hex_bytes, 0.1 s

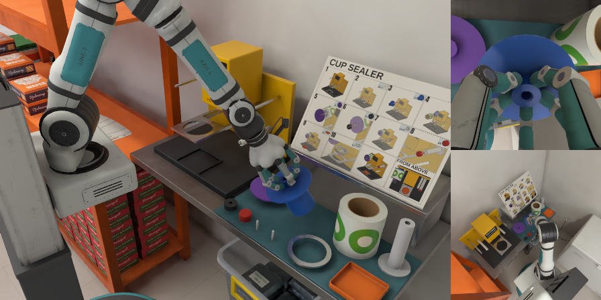R 162 651 885, 52 85 3, -15 13 -98, 30, tips 0 -21 146, 21 -6 146, 14 18 146, -14 20 146, -21 -7 146. Base. Camera 1619, 0 53 85, 100 0 0

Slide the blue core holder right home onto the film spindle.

7E47F1800833830804E78800800800800800800800800800800800800800800800800800800
